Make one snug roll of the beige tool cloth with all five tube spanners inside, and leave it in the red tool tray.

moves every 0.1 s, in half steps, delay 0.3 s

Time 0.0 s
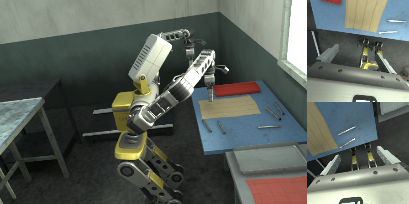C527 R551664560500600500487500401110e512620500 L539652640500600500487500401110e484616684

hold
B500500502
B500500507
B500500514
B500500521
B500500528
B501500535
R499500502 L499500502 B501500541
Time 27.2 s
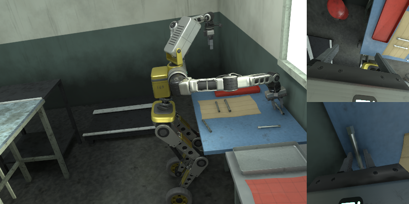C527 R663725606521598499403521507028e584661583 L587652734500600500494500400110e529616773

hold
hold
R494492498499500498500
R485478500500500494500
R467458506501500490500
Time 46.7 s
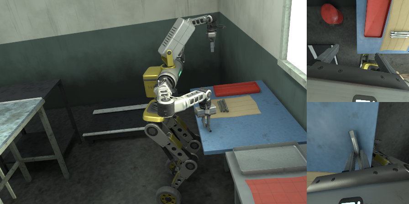C527 R547723582500600500401500483016e493659536 L588652717500600500474500404110e540616768

R551470582500512500500e609438533
R560478596500514500500e624444549
R564484604502514501500e622452563
R565486606502514499500
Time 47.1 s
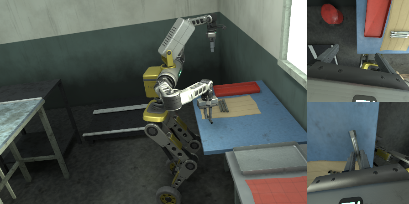C527 R555714593500600499401500489016e508649540 L588652717500600500474500404110e540616768

R565486606501516498500
R562490603501514498500
R556498593502510499500
R545518572502506499500e559502565
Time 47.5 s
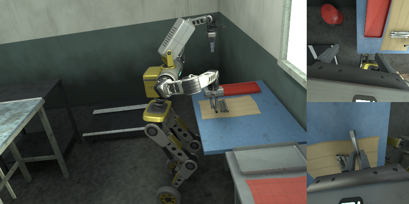C527 R570711619500600499400500501016e534640555 L588652717500600500474500404110e540616768

R531536549500504500500e544510547
R516548525500502500500e530520528
R508548508e516522510
R504534501
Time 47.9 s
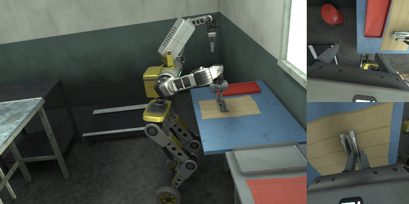C527 R578714632500600499400500505016e548640570 L588652717500600500474500404110e540616768

R500518500
R500508500
hold
hold
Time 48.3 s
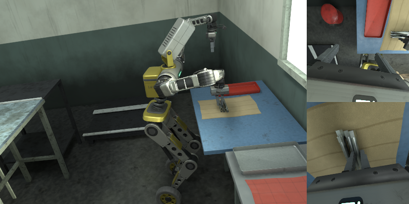C527 R579722633500600500400500506016e550644572 L588652717500600500474500404110e540616768

R501500498500500500510
R501500498500500500508
hold
hold
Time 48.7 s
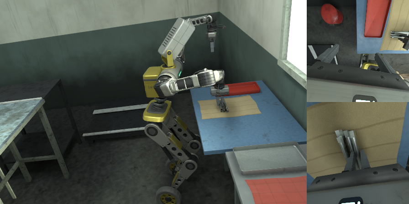C527 R579722633500600500400500506026e550644572 L588652717500600500474500404110e540616768

hold
R500492500
R498482499
R496468499
R491458494
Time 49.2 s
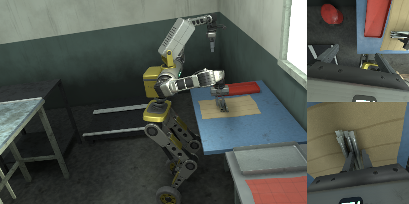C527 R579721633500600500400500506024e550644571 L588652717500600500474500404110e540616768

R475462479
R452476463
R432492445
R417504431e428498427
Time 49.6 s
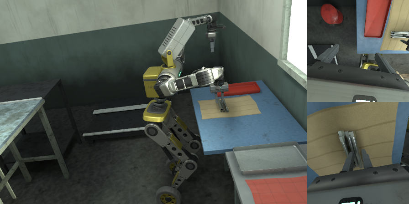C527 R575713630500600500400500506024e546640568 L588652717500600500474500404110e540616768

R412510427e418504427
R414510432e414512432
R433508447
R454506463
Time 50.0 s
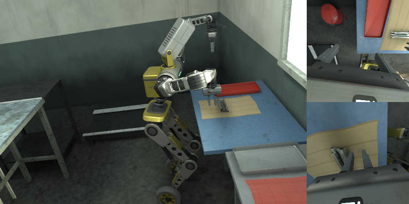C527 R560714618500600500400500506024e532640554 L588652717500600500474500404110e540616768

R476504481
hold
hold
hold
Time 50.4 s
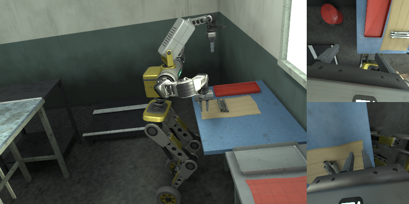C527 R549715609500600500400500506024e519643546 L588652717500600500474500404110e540616768

hold
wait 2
L498502501496500501500
L494502500492500500500
L492504500489502501500
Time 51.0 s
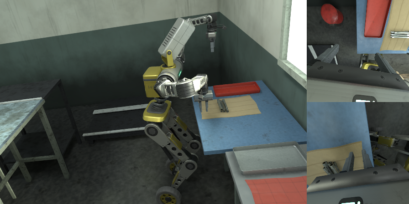C527 R549715609500600500400500506024e520643546 L588652717500600500474500404110e540616768

L490504499487502503500
L488506499483502502500
L484506498481504501500
L481506495479504503500
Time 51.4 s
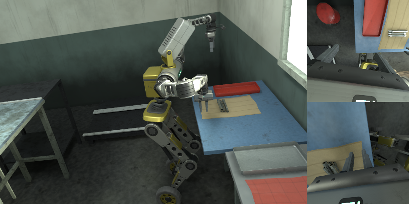C527 R549715609500600500400500506024e520643546 L586653717499600492473492404110e539619771

L479506492474506504500e492540531
L478508490472508503500e491548533
L474506487468508504500e496556532
L471504484465510505500
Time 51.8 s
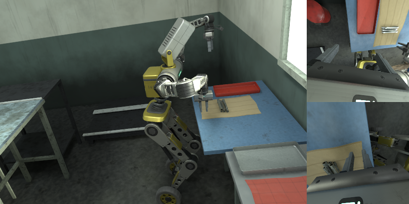C527 R549715609500600500400500506024e520643546 L582654716496596473469473409110e538627778

L468502479464512503500
L465502476464516503500
L461498473462518504500
L456494470460522504500
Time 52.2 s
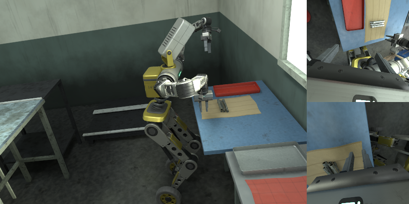C527 R549715609500600500400500506024e520643546 L576655713492588453464453419110e538642785

L453490467460524504500
L449486466460526504500
L447488467463524509500e538588489
L462504470479508524500e547582479
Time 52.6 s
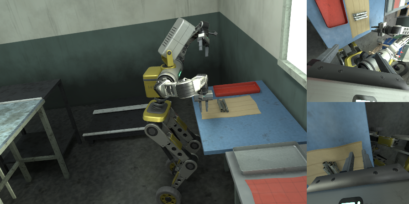C527 R549715609500600500400500506024e520643546 L567654706480570431455431443110e542660788

L490524468504488540500e545556477
L505536466520476551500e541534476
L508538463528472551500e546526473
L504538460531472547500e547520471
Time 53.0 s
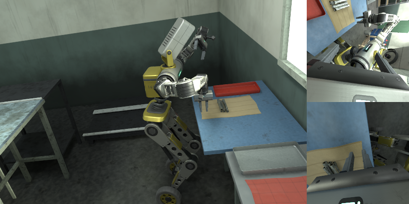C527 R549715609500600500400500506024e520643546 L559655699466555423465417456110e551676785

L499538456533472546500e548514467
L496538453536472543500e551508464
L491538454539472539500e548500465
L487538455540472535500
